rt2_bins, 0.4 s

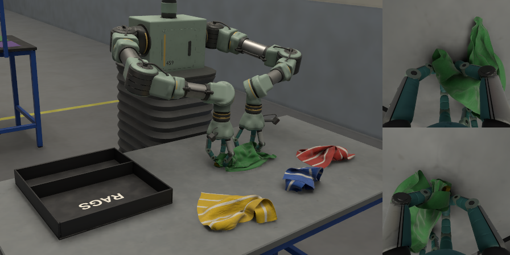R 485 -81 14, 1 0 -100, -100 -4 -1, 20, tips 0 -32 146, 0 5 142, -14 8 142. L 473 77 14, 0 0 -100, 100 4 0, 34, tips 0 27 146, 13 -12 145, -23 -19 143. Base. Camera 1580 -1029 655, -75 56 -34, 59 81 4

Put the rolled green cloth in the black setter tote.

0 128 128 132 128 128 128 247 128 129 128 128 128 128 129 127 127 128 128 131 128 128 128 221 128 128 128 128 128 128 128 128 128 128 128 128
